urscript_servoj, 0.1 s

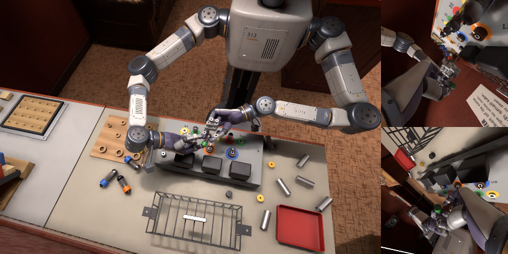R joints 71 45 -65 69 138 -93 88, 552 -156 216, -41 89 20, -1 22 -98, 25, tips 15 19 124, 15 75 126, 6 43 74, -10 40 64, -21 39 59. L joints 73 25 -85 115 8 -31 -38, 538 -135 222, 91 -41 5, 38 87 30, 7, tips 15 -31 124, 16 -62 125, 7 -45 63, -10 -42 57, -22 -41 51. Torso joints 662. Base. Camera 837 -103 854, -45 -14 -88, -23 97 -4
servoj([1.2312, 0.7792, -1.1354, 1.1961, 2.4129, -1.6291, 1.5423]) # right
rq_move(189) # right
set_thumb([0.015, 0.019, 0.124]) # right
set_index([0.015, 0.075, 0.126]) # right
set_middle([0.006, 0.043, 0.074]) # right
set_ring([-0.010, 0.040, 0.064]) # right
set_little([-0.021, 0.039, 0.059]) # right
servoj([1.2729, 0.4395, -1.4894, 2.0112, 0.1382, -0.5480, -0.6615]) # left
rq_move(235) # left
set_thumb([0.015, -0.031, 0.124]) # left
set_index([0.016, -0.062, 0.125]) # left
set_middle([0.007, -0.045, 0.063]) # left
set_ring([-0.010, -0.042, 0.057]) # left
set_little([-0.022, -0.041, 0.051]) # left
set_torso([0.662])
set_base([0.000, 0.000, 0.0000])

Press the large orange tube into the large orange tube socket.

servoj([1.2946, 0.7674, -1.1621, 1.0410, 2.2755, -1.7397, 1.4133]) # right
rq_move(188) # right
set_ring([-0.010, 0.040, 0.065]) # right
set_little([-0.021, 0.040, 0.059]) # right
servoj([1.3173, 0.4774, -1.5174, 2.0484, 0.2368, -0.5586, -0.6468]) # left
rq_move(255) # left
set_thumb([0.016, -0.042, 0.121]) # left
set_index([0.017, -0.052, 0.123]) # left
set_ring([-0.011, -0.043, 0.056]) # left
set_little([-0.022, -0.042, 0.050]) # left
set_base([0.000, 0.000, -0.0001])
